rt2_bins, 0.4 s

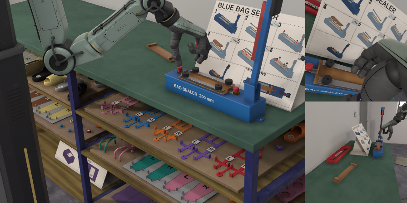R 434 -262 152, 0 0 -100, 93 -37 0, 48, tips 19 22 149, 30 89 150, 9 89 150, -13 49 79. Base. Camera -673 -1318 795, 59 66 -46, 73 -68 -5

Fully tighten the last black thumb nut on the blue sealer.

0 116 109 142 128 128 178 148 128 128 128 128 128 128 128 128 128 128 128 128 128 128 128
